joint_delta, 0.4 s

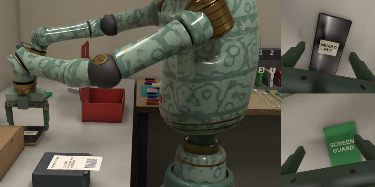R joints 77 45 -76 61 91 -77 50, 641 -413 863, 30 -6 -95, -19 -98 0, 109. L joints 69 8 -61 57 94 -106 -23, 580 62 837, -2 -14 -99, -99 12 1, 98. Torso joints 312. Base. Camera 401 1307 1260, -13 -96 -25, -99 13 2

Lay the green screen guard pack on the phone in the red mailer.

R497532507500567437479500 L485489497475471535471500 B500500500
